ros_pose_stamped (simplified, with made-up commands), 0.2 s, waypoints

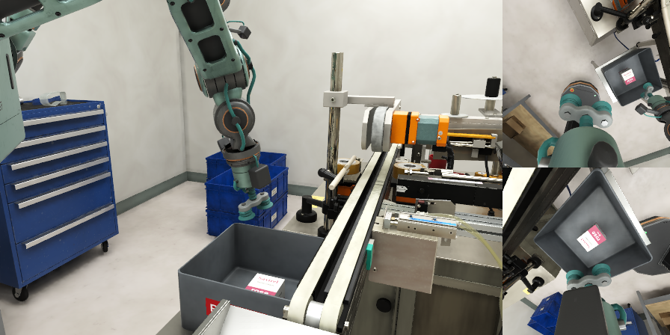R 558 -204 223, 22 0 -98, -92 -34 -21, 40. L 562 67 450, 0 0 -100, 0 -100 0, 40. Camera 307 -840 499, 34 90 -27, 93 -36 -1
right_pose: {position: {x: 0.5576, y: -0.2041, z: 0.2229}, orientation: {x: -0.812, y: 0.572, z: -0.091, w: 0.064}}
right_gripper: {position: 0.0400}
left_pose: {position: {x: 0.5619, y: 0.0668, z: 0.4497}, orientation: {x: 1.000, y: 0.000, z: 0.000, w: 0.000}}
left_gripper: {position: 0.0400}

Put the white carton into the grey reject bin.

finished: true
